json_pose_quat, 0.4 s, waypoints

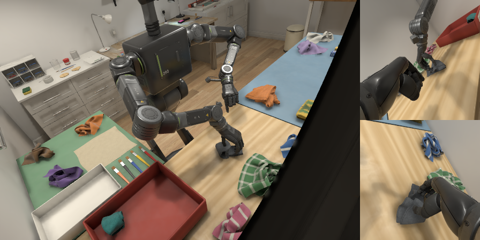R 422 -6 841, -13 -8 -99, 85 50 -15, 38, tips 14 20 124, 21 73 125, 4 73 125, -13 74 122, -27 76 110. L 308 130 918, 35 -36 -87, -61 61 -50, 0, tips 21 -44 80, 18 -48 125, 6 -44 74, -10 -40 66, -22 -38 60. Base. Camera 843 -561 1619, -63 44 -64, 68 72 -17
{"right": {"position": [0.422, -0.006, 0.841], "rotation": [0.037, -0.497, -0.864, 0.067], "gripper": 0.038, "thumb": [0.014, 0.020, 0.124], "index": [0.021, 0.073, 0.125], "middle": [0.004, 0.073, 0.125], "ring": [-0.013, 0.074, 0.122], "little": [-0.027, 0.076, 0.110]}, "left": {"position": [0.308, 0.130, 0.918], "rotation": [0.097, -0.369, 0.892, -0.241], "gripper": 0.000, "thumb": [0.021, -0.044, 0.080], "index": [0.018, -0.048, 0.125], "middle": [0.006, -0.044, 0.074], "ring": [-0.010, -0.040, 0.066], "little": [-0.022, -0.038, 0.060]}, "base": [0.000, 0.000, 0.000]}

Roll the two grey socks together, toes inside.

{"right": {"position": [0.418, -0.008, 0.861], "rotation": [0.015, -0.499, -0.866, 0.032], "gripper": 0.047, "thumb": [0.015, 0.015, 0.124], "index": [0.021, 0.079, 0.125], "middle": [0.004, 0.079, 0.125], "ring": [-0.013, 0.080, 0.122], "little": [-0.027, 0.081, 0.110]}, "left": {"index": [0.018, -0.047, 0.125], "ring": [-0.010, -0.041, 0.067]}}
